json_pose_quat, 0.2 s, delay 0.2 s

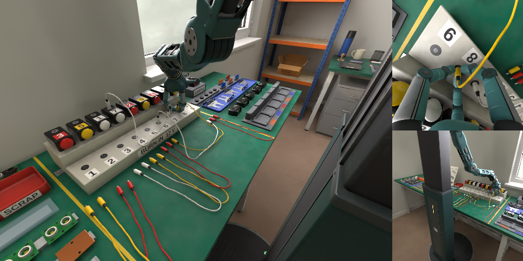R 474 -218 60, 0 0 -100, -28 96 0, 12, tips 0 -14 151, 14 8 151, -12 7 149. Base. Camera -12 304 442, 48 -66 -58, -80 -60 2
{"arm": {"position": [0.474, -0.218, 0.060], "rotation": [0.001, 0.143, -0.990, 0.000], "gripper": 0.012, "thumb": [0.000, -0.014, 0.151], "index": [0.014, 0.008, 0.151], "middle": [-0.012, 0.007, 0.149]}, "base": [0.000, 0.000, 0.000]}

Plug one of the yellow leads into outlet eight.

{"arm": {"position": [0.473, -0.219, 0.067], "thumb": [0.000, -0.013, 0.151], "index": [0.013, 0.007, 0.151], "middle": [-0.011, 0.006, 0.149]}}
